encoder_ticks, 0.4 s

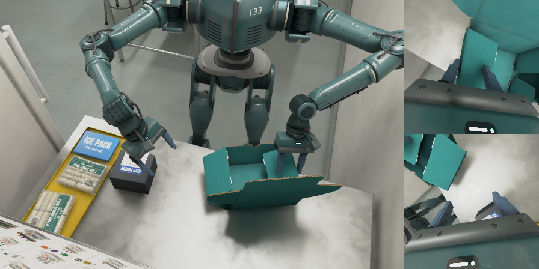R joints 89 37 -82 72 -73 82 -23, 568 -161 181, 1 42 -91, 84 -49 -22, 92. L joints 106 51 -121 115 -115 58 87, 499 219 94, 44 -1 -90, 21 -97 12, 53. Torso joints 443. Base. Camera 1072 44 1005, -59 -10 -80, -15 99 -1
3063,2469,1109,2862,1220,2982,1785,92,3257,2624,670,3356,741,2709,3039,53,443,0,0,2048

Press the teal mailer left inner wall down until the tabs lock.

3100,2347,1079,2846,1186,3012,1725,92,3247,2622,666,3352,733,2702,3042,53,449,0,0,2048
